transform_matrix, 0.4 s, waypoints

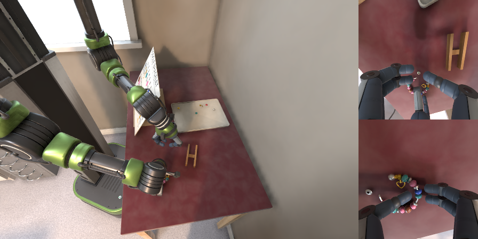R 478 -97 6, 1 -5 -100, 28 -96 5, 23, tips 0 -20 129, 12 19 130, -12 20 131. L 456 47 86, 0 0 -100, 100 -1 0, 16, tips 0 18 130, 12 -16 130, -12 -16 130. Base. Camera 625 -303 732, -20 61 -77, 94 35 2
right matrix: 0.959 0.284 0.012 0.478 0.284 -0.958 -0.047 -0.097 -0.002 0.048 -0.999 0.006; gripper: 0.023; thumb: 0.000 -0.020 0.129; index: 0.012 0.019 0.130; middle: -0.012 0.020 0.131
left matrix: 0.008 1.000 0.002 0.456 1.000 -0.008 0.000 0.047 0.000 0.002 -1.000 0.086; gripper: 0.016; thumb: 0.000 0.018 0.130; index: 0.012 -0.016 0.130; middle: -0.012 -0.016 0.130
base: 0.000 0.000 0.000

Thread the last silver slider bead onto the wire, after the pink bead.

right matrix: 0.959 0.284 0.012 0.478 0.284 -0.958 -0.047 -0.097 -0.002 0.048 -0.999 0.015; thumb: 0.000 -0.021 0.129
left matrix: 0.008 1.000 0.002 0.456 1.000 -0.008 0.000 0.046 0.000 0.002 -1.000 0.086
